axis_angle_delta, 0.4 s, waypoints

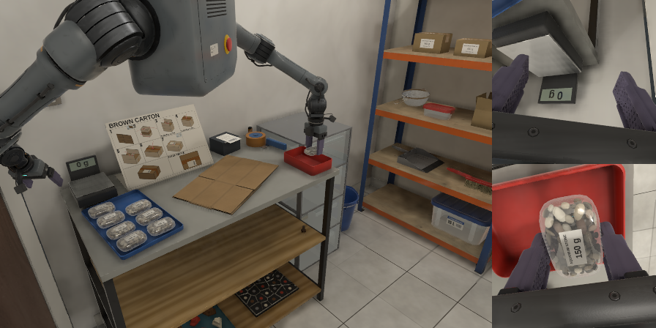R -292 -607 92, 0 0 -100, -77 64 0, 55. L 587 10 163, 18 -55 -82, 95 31 0, 94. Base. Camera -379 809 714, 25 -86 -44, -96 -26 -3

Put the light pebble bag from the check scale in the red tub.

right position: 0.0 0.0 -5.8; gripper: 4.0
left position: 0.0 0.0 0.0
base: 0.0 0.0 0.0
